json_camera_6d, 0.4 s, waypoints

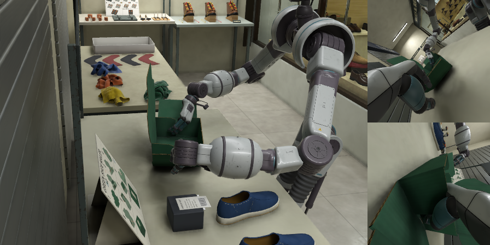R -56 40 2289, -68 69 24, 5 37 -93, 0, tips 23 48 153, 30 65 154, 6 65 154. L -32 165 1743, -34 62 71, -14 71 -69, 32, tips 21 -32 153, 30 -84 154, 6 -84 154. Base. Camera 945, 3 -93 -38
{"right": {"position": [-0.056, 0.040, 2.289], "rotation": [0.733, 0.615, 0.290, 0.053, 0.374, -0.926], "gripper": 0.000, "thumb": [0.023, 0.048, 0.153], "index": [0.030, 0.065, 0.154], "middle": [0.006, 0.065, 0.154]}, "left": {"position": [-0.032, 0.165, 1.743], "rotation": [0.930, 0.337, 0.150, -0.145, 0.708, -0.691], "gripper": 0.032, "thumb": [0.021, -0.032, 0.153], "index": [0.030, -0.084, 0.154], "middle": [0.006, -0.084, 0.154]}, "base": [0.000, 0.000, 0.000]}

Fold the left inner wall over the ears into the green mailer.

{"right": {"position": [-0.057, 0.044, 2.291], "rotation": [0.726, 0.623, 0.289, 0.053, 0.369, -0.928], "gripper": 0.000, "thumb": [0.029, 0.079, 0.139], "index": [0.029, 0.045, 0.145], "middle": [0.007, 0.057, 0.150]}, "left": {"position": [-0.035, 0.216, 1.783], "rotation": [0.929, 0.337, 0.151, -0.144, 0.705, -0.694], "gripper": 0.031, "thumb": [0.022, -0.031, 0.153], "index": [0.030, -0.084, 0.154], "middle": [0.006, -0.085, 0.155]}, "base": [-0.001, 0.000, 0.000]}
